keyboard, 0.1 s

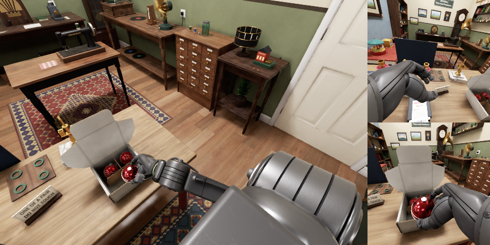R -173 519 278, -67 73 -11, -24 -7 97, 35, tips 14 7 104, 13 71 105, 5 38 53, -9 36 47, -18 35 42. L -529 351 -19, 39 67 63, 85 0 -52, 26, tips 12 -20 105, 20 -58 105, 5 -59 105, -9 -34 55, -18 -33 50. Base. Head -43 45. Camera 692, 0 71 71, 100 0 0

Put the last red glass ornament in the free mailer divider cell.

R> a4 f2 w2 i2 q3 l2 x15
